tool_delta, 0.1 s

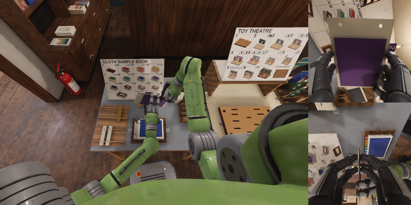R 65 624 389, -34 94 -1, 1 0 -100, 3, tips 19 -10 146, 18 9 147, -18 9 147, -18 -10 147. L -17 655 386, 0 0 100, 32 -95 0, 124, tips 18 70 148, 18 -70 148, -18 -70 147, -18 70 148. Base. Head -10 60. Camera 1651, 0 87 50, 100 0 0

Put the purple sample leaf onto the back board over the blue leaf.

R500500499500500500503t500498499i500502499m500502499r500498499 L500501500500500500485t500473504i500543504m500543504r500456504 B500500500
